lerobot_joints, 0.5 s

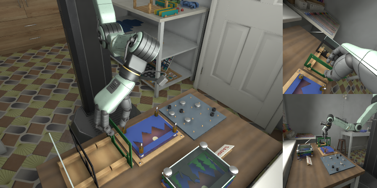R joints 10 32 79 -37 -100 69, 672 -220 855, 0 0 -100, 3 -100 0, 27, tips 20 33 148, 31 79 150, 8 79 150, -13 48 80. Torso joints 615. Base. Camera 1057 -388 1304, -65 45 -61, 57 82 1
{"j1.pos": 9.7, "j2.pos": 31.5, "j3.pos": 78.7, "j4.pos": -36.9, "j5.pos": -99.6, "j6.pos": 68.9, "grip.pos": 23, "thumb_x.pos": 19.5, "thumb_y.pos": 33.1, "thumb_z.pos": 148.5, "index_x.pos": 30.5, "index_y.pos": 78.9, "index_z.pos": 150.3, "middle_x.pos": 8.3, "middle_y.pos": 79.2, "middle_z.pos": 149.8, "ring_x.pos": -13.4, "ring_y.pos": 48.3, "ring_z.pos": 79.7, "t1.pos": 614.5, "forward.pos": 0.0, "left.pos": 0.0, "turn_left.pos": 0.0}

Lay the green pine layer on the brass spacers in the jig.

{"j1.pos": 9.7, "j2.pos": 31.5, "j3.pos": 78.6, "j4.pos": -36.9, "j5.pos": -99.5, "j6.pos": 68.9, "grip.pos": 11, "thumb_x.pos": 19.6, "thumb_y.pos": 39.5, "thumb_z.pos": 148.5, "index_x.pos": 30.6, "index_y.pos": 69.1, "index_z.pos": 150.4, "middle_x.pos": 8.3, "middle_y.pos": 71.5, "middle_z.pos": 149.8, "ring_x.pos": -13.4, "ring_y.pos": 48.4, "ring_z.pos": 79.8, "t1.pos": 614.5, "forward.pos": 0.0, "left.pos": 0.0, "turn_left.pos": 0.0}
